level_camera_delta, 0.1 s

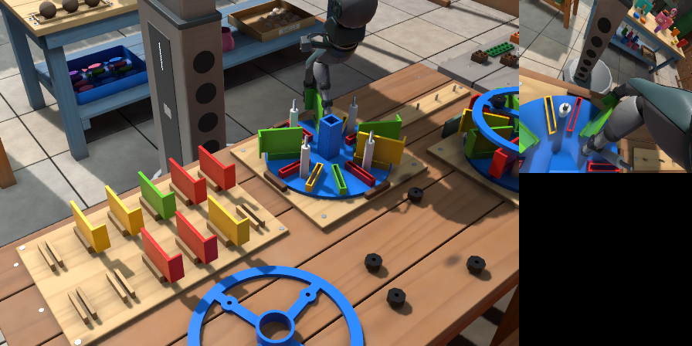R 122 613 964, 0 96 -28, -25 27 93, 96, tips 15 -10 124, 21 103 125, 4 103 126. Base. Camera 680, 0 64 77, 100 0 0

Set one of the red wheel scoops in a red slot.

R500498500t500501500i500501500m500500500 B500500500
